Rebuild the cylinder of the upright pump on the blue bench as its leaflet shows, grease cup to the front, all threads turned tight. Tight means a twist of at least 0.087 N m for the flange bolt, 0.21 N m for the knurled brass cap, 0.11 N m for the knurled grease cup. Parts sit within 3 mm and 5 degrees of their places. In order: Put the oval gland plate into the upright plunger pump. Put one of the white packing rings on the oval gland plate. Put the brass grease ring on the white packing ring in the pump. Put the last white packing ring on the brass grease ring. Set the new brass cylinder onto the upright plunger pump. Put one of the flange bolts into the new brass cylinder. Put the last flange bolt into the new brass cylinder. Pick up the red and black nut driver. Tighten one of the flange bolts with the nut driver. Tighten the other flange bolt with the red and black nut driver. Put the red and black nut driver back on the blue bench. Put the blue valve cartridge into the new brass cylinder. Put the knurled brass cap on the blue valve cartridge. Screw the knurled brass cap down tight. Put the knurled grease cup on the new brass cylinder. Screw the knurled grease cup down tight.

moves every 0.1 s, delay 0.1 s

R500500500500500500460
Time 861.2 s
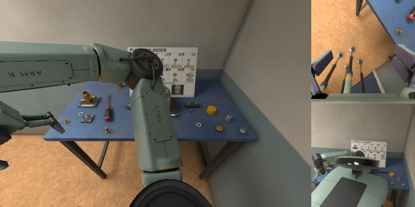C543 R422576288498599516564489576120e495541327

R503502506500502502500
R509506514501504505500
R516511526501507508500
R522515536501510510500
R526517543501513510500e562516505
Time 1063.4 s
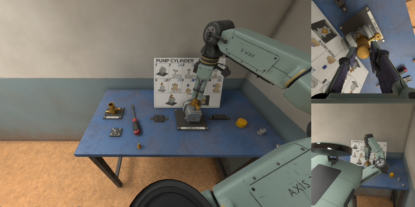C543 R555585358500600500447500415034e586539275

hold
hold
R500500500500487500500
R500500500500463500500
R500500500500447500500
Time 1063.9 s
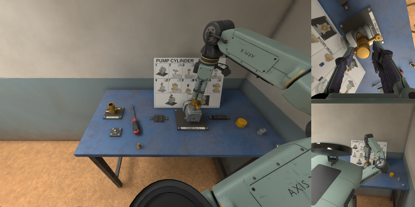C543 R555585358500600500460500408040e586540275

R500500500500442500500
R500500500500443500500
R500500500500442500500
R500501500500442500500e502508504
R500501500500441500500e501504502
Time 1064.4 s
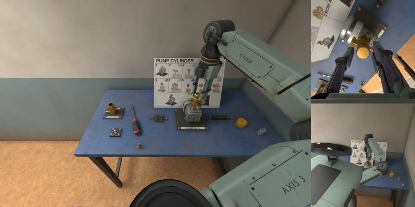C543 R555585358500600500562500422040e589549278

R500500500500441500500e500501501
R500500500500442500500e500500500
R500500500500442500500e500502501
R500500500500442500500e500499499
R500500500500442500500e500499499
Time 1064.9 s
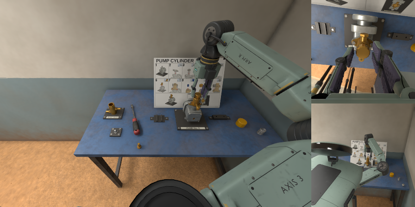C543 R555585358500600500598500521040e590550279

R500500500500442500500e499496498
R500500500500441500500
R500499500500441500500e500499499
R500500500500442500500e501500499
R500500500500441500500e500498498
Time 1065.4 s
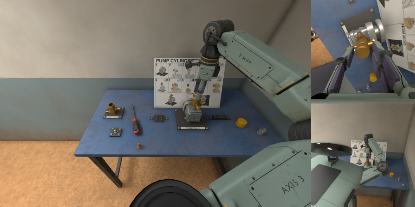C543 R555585358500600500526500597040e589550279

R500501500500441500500e500500499
R500500500500441500500e501502500
R500500500500455500480e500497498
R500500500500478500500
hold
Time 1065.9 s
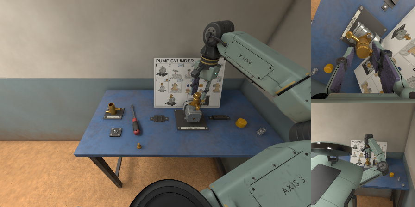C543 R555585358500600500438500579039e590549278

hold
hold
hold
hold
hold
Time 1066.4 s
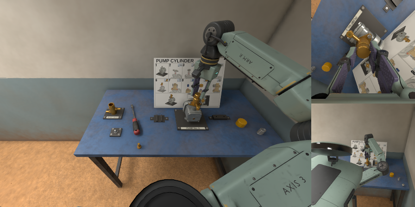C543 R555585358500600500434500576029e589549278

R500500500500513500500
R500500500500536500500
R500500500500552500500e494481493
R500500500500557500500
R500500500500557500500e496488496
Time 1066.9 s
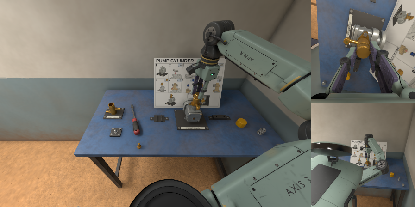C543 R555585358500600500485500599028e588544276

R500500500500558500500e498495499
R500500500500557500500e499499501
R500500501500556500500e499499501
R500500501500557500500e500500501
R500500500500558500500e500500501
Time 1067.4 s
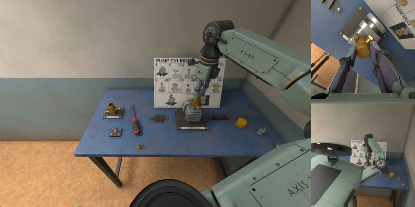C543 R555585358500600500580500560028e587541275

R501500500500557500500e501503502
R501500500500558500500e499499500
R501500500500557500500e500501501
R501500500500558500500e500499499
R501500500500557500500e501502501
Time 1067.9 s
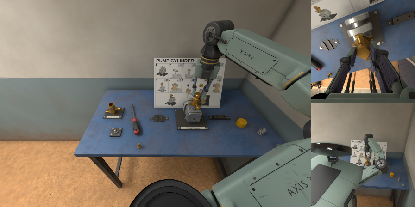C543 R555585358500600500591500458028e587541275

R501500500500557500500
R501500500500557500500e500500500
R501500500500558500500e500500500
R501500500500557500500e501502500
R501500500500557500500e499498499
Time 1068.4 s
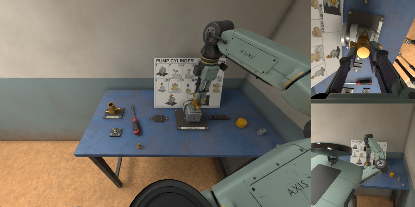C543 R555585358500600500505500400028e587541275

R500500500500557500500
R501500500500558500500e498494497
R500500500500545500500e501501500
R500500500500524500500
hold
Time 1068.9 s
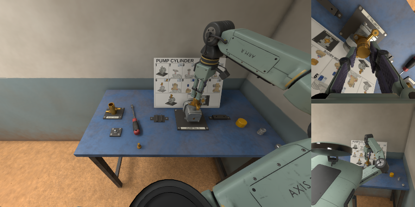C543 R555585358500600500426500433029e586539274

hold
R500500500499500500511
hold
hold
hold
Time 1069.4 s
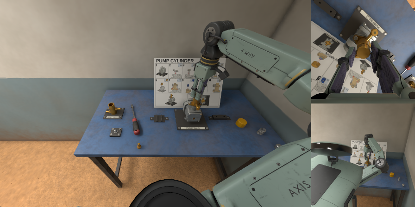C543 R555585358500600500423500437037e586539274

R500500500500496500500
R499500500500475500500
R499499500500453500500
R499499499500443500500
R499499499500442500500
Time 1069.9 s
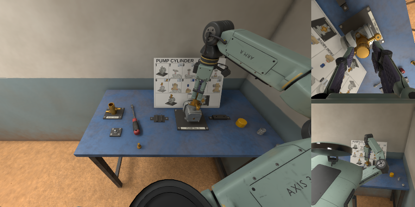C543 R555585358500600500461500408040e587542276

R498500499500442500500e505520509
R498500500500444500480
R499500500500466500500
R500500500500487500500
hold
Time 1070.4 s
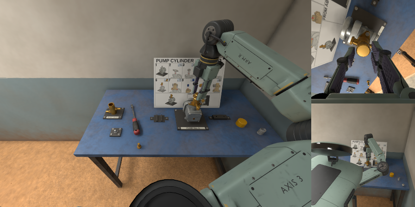C543 R554584358500600500542500409036e590551279

R500500500
hold
hold
hold
R500500500500505500500
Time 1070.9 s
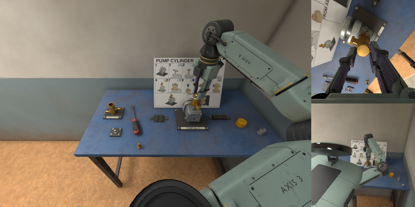C543 R554584358500600500544500410029e590551279

R500500501500525500500
R499500501500548500500
R498500501500558500500
R497500501499561501500e494483496
R497500502500561501500
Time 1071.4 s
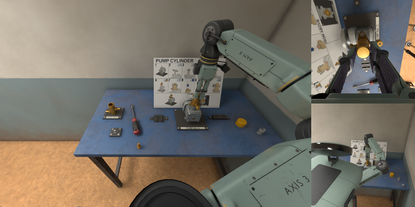C543 R555584358501600500477500403029e588545277

R498500503501557501500
R498500503501536501500
R498500503501514501500
hold
hold
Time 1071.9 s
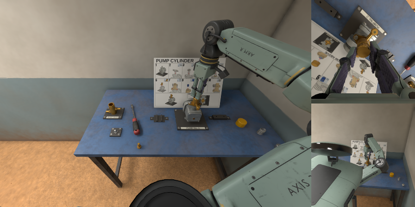C543 R555584358500600500423500436028e586538275

R498500502501501501511
hold
hold
R500500501500501500500
hold
hold
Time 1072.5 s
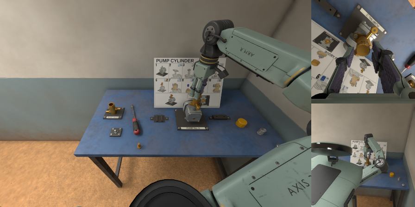C543 R555584359499600500423500437040e586538275

hold
hold
R501488499500491500500
R505479497502482498500
R519483487506478494500e509502477
R536492475510475490500e517509456
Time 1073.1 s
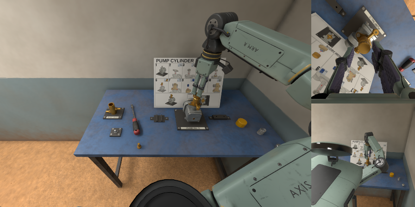C543 R557579358502600503435503424040e586537274

R546501469511474488500e520516443
R549508468509475487500
R550515469505474486500
R551519470500473486500
R550522472496472488500
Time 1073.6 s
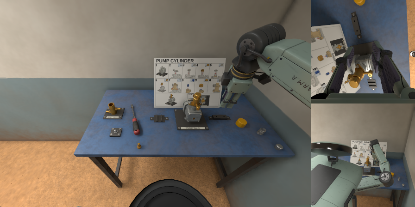C543 R582582341518596523482526405040e595547246

R549525473493471489500
R549528473491471488500
R549528474490471488500
R549528475489471489500
R549528474489471490500
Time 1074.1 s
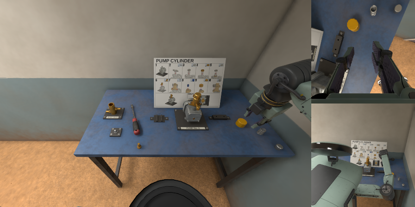C543 R610597327526594522539510408040e596560227

R548528474489471490500
R548528475489472490500
R545525477489474491500
R541524478489475492500
R530517484492482494500
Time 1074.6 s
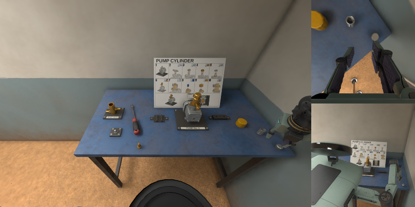C543 R635612313532593518579484441040e595568216

R521511489495488495500
R510506495497494497500
R503502499499498499500
hold
hold
